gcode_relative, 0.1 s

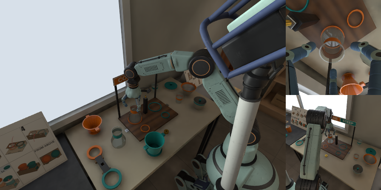R 497 244 148, 0 0 -100, -33 95 0, 83, tips 0 -50 146, 43 25 146, -43 24 146. Base. Camera -103 675 841, 59 -49 -64, -64 -77 0

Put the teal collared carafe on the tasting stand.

G91 G1 X-8.2 Y15.4 Z8.5 A0.1 B-0.1 C-1.0 S84.4
